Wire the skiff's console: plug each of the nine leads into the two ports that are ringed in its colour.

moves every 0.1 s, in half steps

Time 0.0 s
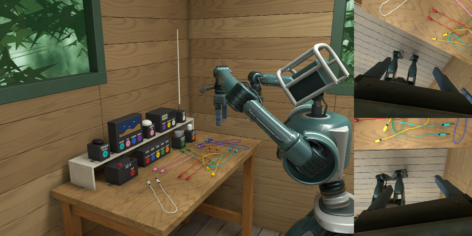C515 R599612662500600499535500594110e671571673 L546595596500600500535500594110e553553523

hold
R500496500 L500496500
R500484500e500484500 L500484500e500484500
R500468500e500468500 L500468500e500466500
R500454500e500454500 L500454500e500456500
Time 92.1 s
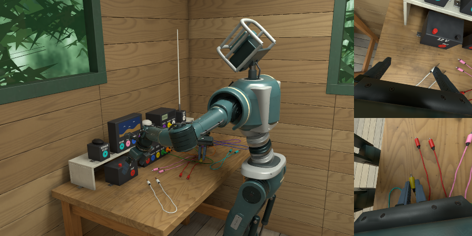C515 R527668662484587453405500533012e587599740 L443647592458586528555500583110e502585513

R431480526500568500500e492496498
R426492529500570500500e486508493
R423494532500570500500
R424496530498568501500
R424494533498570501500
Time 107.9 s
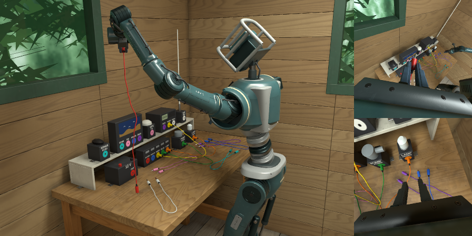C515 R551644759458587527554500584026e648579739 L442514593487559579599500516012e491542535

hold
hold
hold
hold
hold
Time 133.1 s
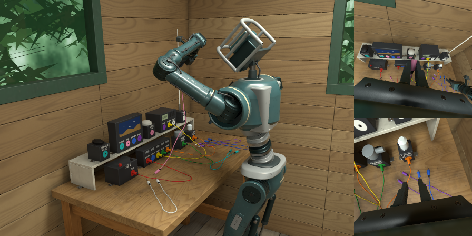C515 R551644759458587527554500584026e648579739 L496540672446565554571500571012e486532585

L555368500511542510500e523468487
L557388496510536508500
L556416490509526506500
L543448489505514504500
L529474490501506502500
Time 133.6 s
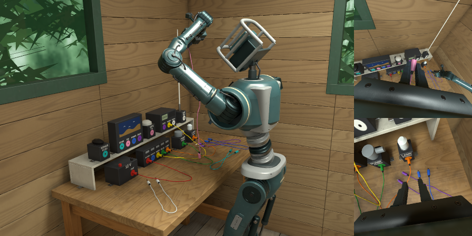C515 R551644759458587527554500584026e647579739 L510514670460557572587500549012e492525583

L514492496
hold
hold
hold
L500500500
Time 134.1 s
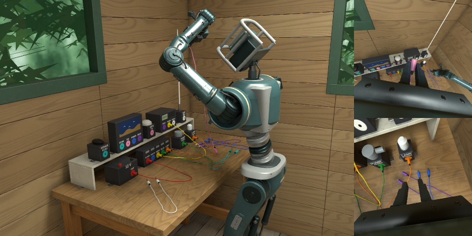C515 R551644759458587527554500584026e648579739 L512513669460557572588500548012e493524583

hold
hold
hold
hold
hold
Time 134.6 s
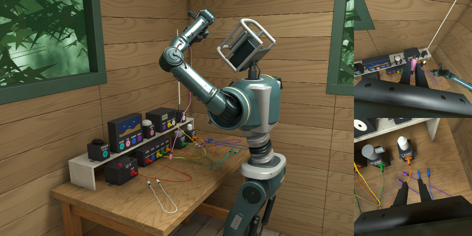C515 R551644759458587527554500584026e648579739 L512513669460557572588500548012e493524583

hold
hold
hold
hold
hold
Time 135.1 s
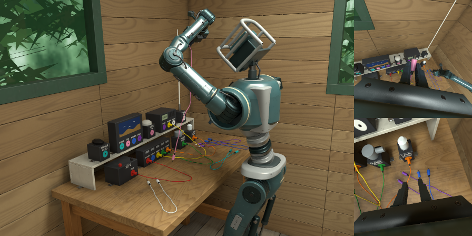C515 R551644759458587527554500584026e648579739 L512513669460557572588500548012e493524583

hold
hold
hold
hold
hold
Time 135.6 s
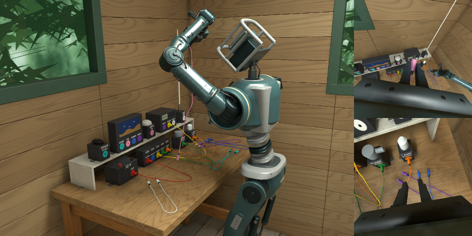C515 R551644759458587527554500584026e648579739 L512513669460557572588500548012e493524583

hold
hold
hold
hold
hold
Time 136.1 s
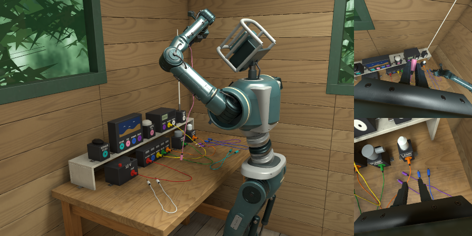C515 R551644759458587527554500584026e648579739 L512513669460557572588500548012e493524583

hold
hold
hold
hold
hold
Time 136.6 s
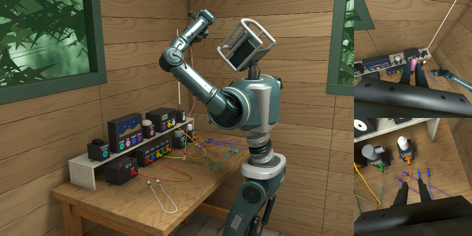C515 R551644759458587527554500584026e648579739 L512513669460557572588500548012e493524583

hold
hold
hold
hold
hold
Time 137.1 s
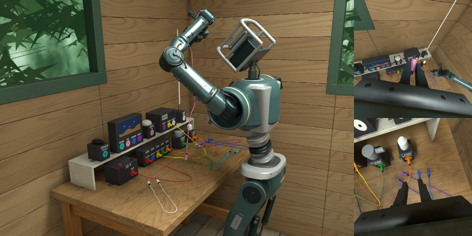C515 R551644759458587527554500584026e648579739 L512513669460557572588500548012e493524583

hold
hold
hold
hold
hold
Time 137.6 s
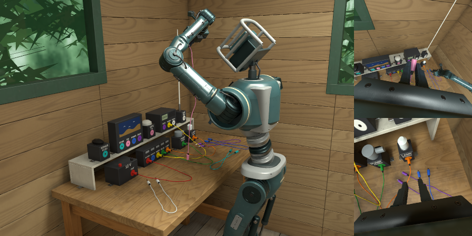C515 R551644759458587527554500584026e648579739 L512513669460557572588500548012e493524583

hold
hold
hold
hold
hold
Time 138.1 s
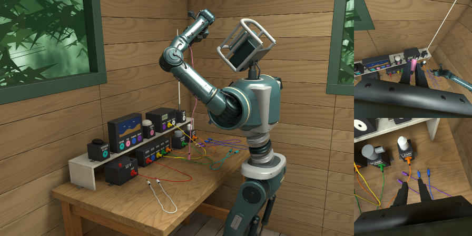C515 R551644759458587527554500584026e648579739 L512513669460557572588500548012e493524583

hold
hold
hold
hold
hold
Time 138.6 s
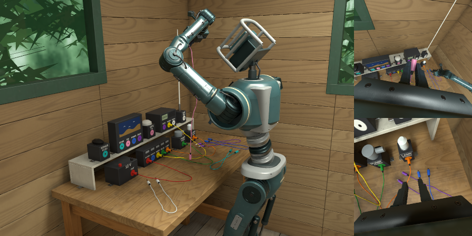C515 R551644759458587527554500584026e648579739 L512513669460557572588500548012e493524583

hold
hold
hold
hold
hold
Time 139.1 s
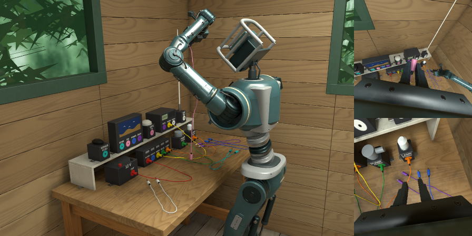C515 R551644759458587527554500584026e648579739 L512513669460557572588500548012e493524583

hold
L496516501499500498500
L490536499
L480570499496496498500
L469602496492494495500
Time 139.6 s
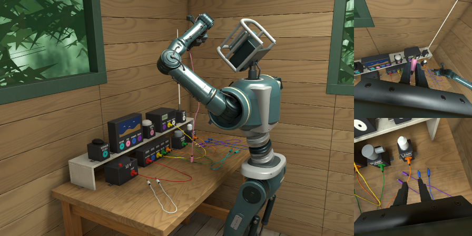C515 R551644759458587527554500584026e648579739 L510521669460558571587500549012e489528582

L457628497490494495500e456556476
L446640495488494493500e454566470
L436644489487494492500e456574466
L430644488486494490500e459580467
L426642486486494490500e467578464
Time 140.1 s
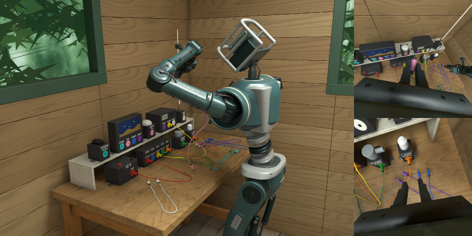C515 R551644759458587527554500584026e648579739 L495556667461568562584500554012e478545575

L426638486486494490500
L425638480486490490500
L424638476487486492500
L426636467487482492500e492562462
L426636460487478492500e496556462
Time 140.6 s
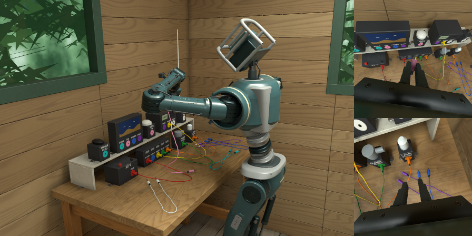C515 R551644759458587527554500584026e648579739 L475593662461578549578500562012e473565565

L427632454489474490500e499556462
L427634454489472490500e500558471
L427630462491472489500e501548480
L424622476492476491500
L422604498496480493500
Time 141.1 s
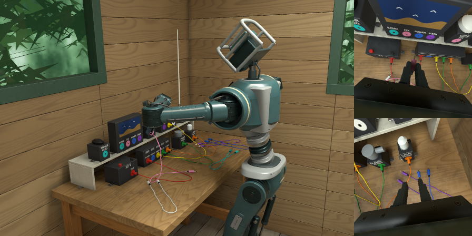C515 R551644759458587527554500584026e648580739 L456627651459585532562500579012e473578559

L422584520497484495500
L428562533499488498500
L441540534500492500500
L461520528
L479504519
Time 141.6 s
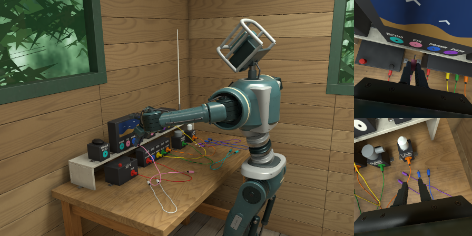C515 R551644759458587527554500584026e648580739 L439643657458587527554500584012e472586569

L491500508
hold
hold
hold
L494496499500498500500
L490494499
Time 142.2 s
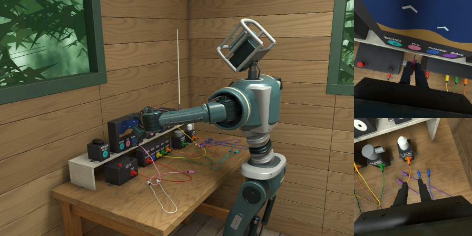C515 R551644759458587527554500584026e648580739 L438643658458587527554500584012e472586570

L485496503500498500500
L484498505
L482498509
L482498509
L488498508
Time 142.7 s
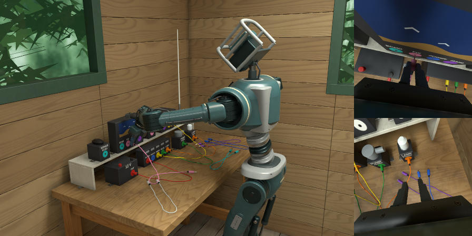C515 R551644759458587527554500584026e648580739 L434642660458587526553500585012e472586573

hold
hold
hold
L490498507e499494510
L482498512e499494517
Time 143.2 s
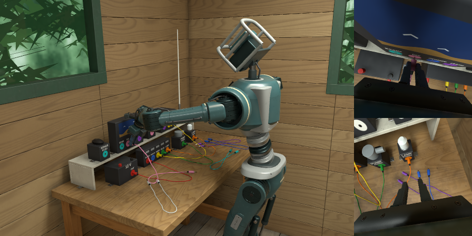C515 R551644759458587527554500584026e647579739 L432642660458587526553500585012e472585574

L477498515e499494520
L472496516
hold
L480494510
hold
hold
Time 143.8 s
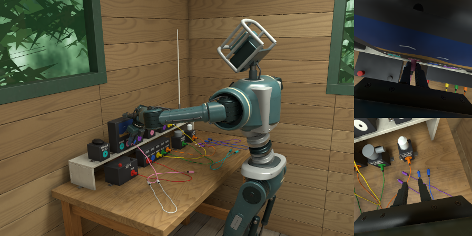C515 R551644759458586527554500584026e648580739 L431642661460588525553500585012e472585576

L487496509
L493496504
L497496502
L500498500502500503515
hold
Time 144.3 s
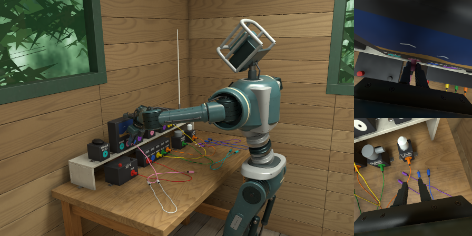C515 R551644759458587527554500584026e648580739 L431642661458587526553500585017e472585575

hold
hold
R498502501 L502500499
R496512505 L507496496
R493526512 L513488491
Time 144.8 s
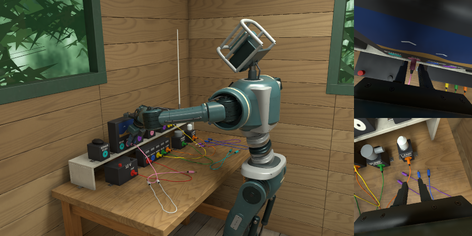C515 R550646760458587527554500584026e647580739 L432641661458587526553500585027e472585575

R488550522 L527480487500506500500
R484570530e464522514 L540478484500514500500
R481582536 L552486485500526500500
R481578536 L562496488500540500500
R487562528 L569510493500554500500
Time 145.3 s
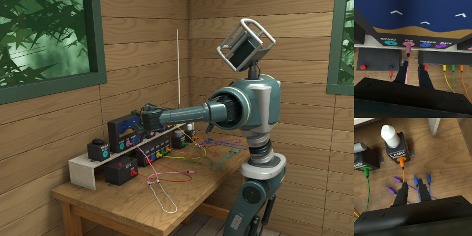C515 R546664768458587527554500584026e639586742 L444638657464587535571500571027e472583566

R492538517 L573518495500564500500
R495516508 L573524495500568500500
L573524495500568500500
L574522497501568497500e505500475
L575522494499568498500
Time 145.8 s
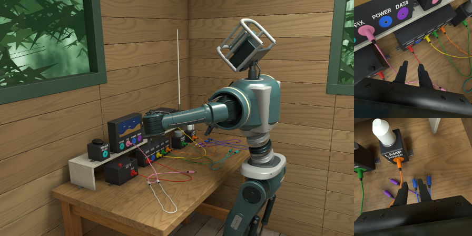C515 R545668769458587527554500584026e636589742 L464644656491587549598500518027e474585556

L574522492500566500500
L576526491500568500500
L576524491500568500500
L576522491500568500500
L574522490500568500500
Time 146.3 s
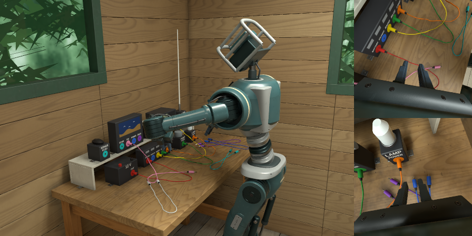C515 R545668769458587527554500584026e636589742 L483650654520587545591500459027e475588555

L573522488500568500500
L572522486500568500500e497514528
L572524486500568500500e496512534
L571524485500568500500e496512538
L569524486500568500500e497516543
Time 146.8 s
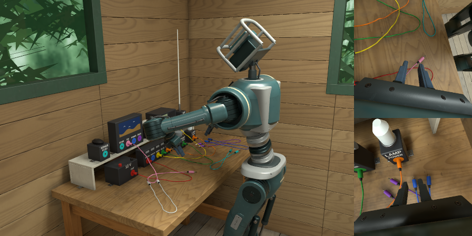C515 R545667769458587527554500584026e636589742 L502656651543587525551500414027e474592563

L562528486502568499500e498518549
L552534485500566500500
L537536488500560500500
L523538492500552500500
L508532495500538500500
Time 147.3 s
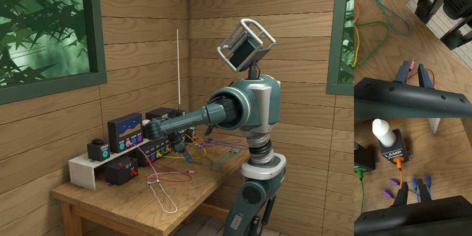C515 R545667769458587527554500584026e636589742 L513665648550587500500500400027e475597575

L502522496500524500500
L499510498
hold
L500500500500500500500
hold
L500500500
L500508500
L500518500500498500500
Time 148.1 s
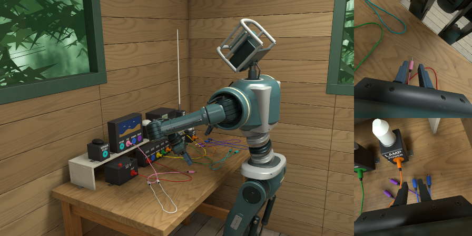C515 R545667769458587527554500584026e636589742 L512668647550586496493500400027e475599578

L500534500500496500500
L498546501501494502500
L498548501
L500542500500496500500e506514506
L500530500
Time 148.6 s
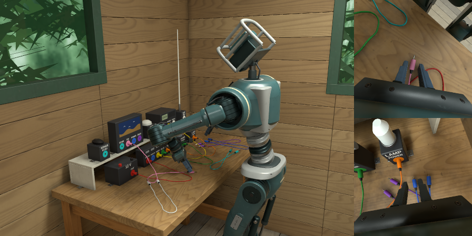C515 R545667769458587527554500584026e636589742 L512678647550587498496500400027e477604579

L500520500500500500473
hold
hold
hold
hold
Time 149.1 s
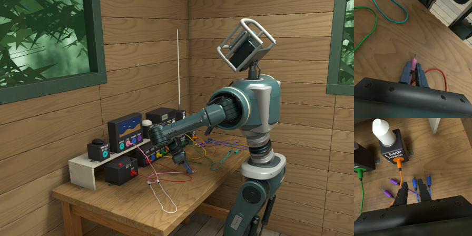C515 R545668769458587527554500584026e636589742 L512680647550587498496500400013e477605580

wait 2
L500494500
L500482500500498500500
L499456503500492500500
L499432503500482500500
L498412504500468500500
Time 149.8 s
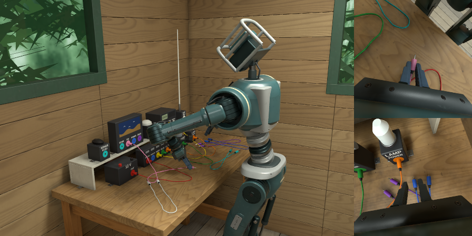C515 R545668769458587527554500584026e636589742 L512672648550587502503500400013e476601577

L497404509500454500500e487454454
L492410520499442498500e488450460
L485426531499434498500e494464468
L475452545499432498500e496478483
L466472558500432500500e497488499
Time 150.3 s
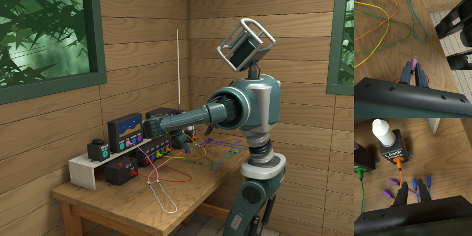C515 R545667769458587527554500584026e636589742 L509652654543587526552500414013e473591568

L459484565500430500500e497488514
L458486568500430500500
L457488566500430500500
L458490563500430500500
L457490562500430500500
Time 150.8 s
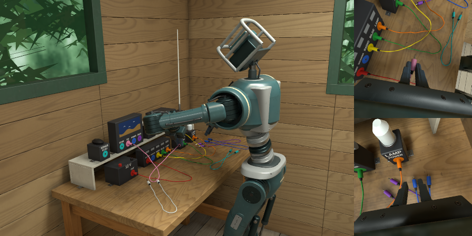C515 R545667769458587527554500584026e636588742 L498648671520587546592500461013e473589574

L455490563500430500500
L457488562500430500500
L456488560500430500500
L456490557500430500500e509496566
L456490557500430500500
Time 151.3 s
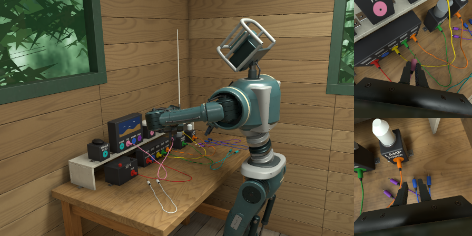C515 R545668769458587527554500584026e636589742 L486645687489587548598500522013e474589589

L458490556500430500500
L457488555500430500500
L454490550500434500500
L452490543501440502500
L452494536501450502500e529492560
